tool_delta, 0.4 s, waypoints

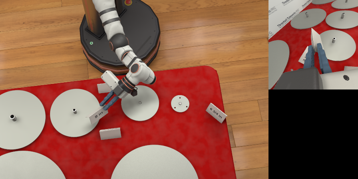R -162 1771 616, -69 44 -57, -66 -7 75, 13. Camera 1916, -2 93 36, 100 2 0

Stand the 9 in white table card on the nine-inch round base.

R510530543476488520497
